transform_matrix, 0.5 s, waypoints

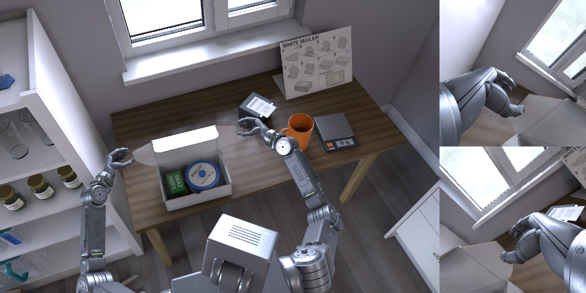R 681 -216 194, 32 92 -21, 94 -33 0, 40, tips 12 13 104, 17 65 105, 4 65 105, -10 66 102, -23 67 91. L 676 223 193, 35 -91 -21, -94 -35 0, 39, tips 12 -14 104, 17 -65 105, 3 -66 105, -10 -66 103, -24 -67 92. Base. Camera -112 46 1261, 56 -12 -82, -26 -96 -3
right matrix: 0.070 0.944 0.323 0.681 0.194 -0.331 0.924 -0.216 0.979 -0.002 -0.206 0.194; gripper: 0.040; thumb: 0.012 0.013 0.104; index: 0.017 0.065 0.105; middle: 0.004 0.065 0.105; ring: -0.010 0.066 0.102; little: -0.023 0.067 0.091
left matrix: 0.077 -0.935 0.346 0.676 -0.198 -0.354 -0.914 0.223 0.977 0.002 -0.212 0.193; gripper: 0.039; thumb: 0.012 -0.014 0.104; index: 0.017 -0.065 0.105; middle: 0.003 -0.066 0.105; ring: -0.010 -0.066 0.103; little: -0.024 -0.067 0.092
base: 0.000 0.000 0.000

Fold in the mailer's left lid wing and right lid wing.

right matrix: 0.116 0.885 0.452 0.686 0.212 -0.466 0.859 -0.151 0.970 -0.004 -0.241 0.191; thumb: 0.013 0.013 0.104
left matrix: 0.121 -0.873 0.473 0.681 -0.212 -0.488 -0.847 0.158 0.970 0.002 -0.244 0.191; little: -0.023 -0.068 0.092
